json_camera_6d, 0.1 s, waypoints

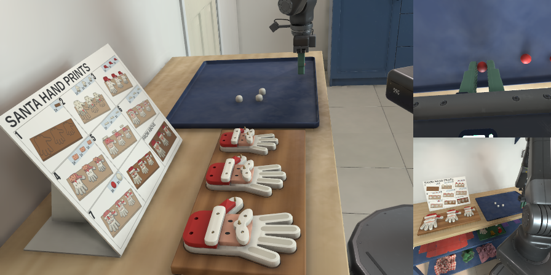R 314 -226 1381, 10 88 46, 22 -47 86, 15. Base. Camera 497, -10 -88 -46
{"arm": {"position": [0.314, -0.226, 1.381], "rotation": [-0.971, -0.015, 0.240, 0.219, -0.469, 0.856], "gripper": 0.015}, "base": [0.000, 0.000, 0.000]}

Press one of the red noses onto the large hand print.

{"arm": {"position": [0.290, -0.199, 1.318], "rotation": [-0.970, -0.011, 0.241, 0.218, -0.469, 0.856], "gripper": 0.010}, "base": [0.000, 0.000, 0.000]}
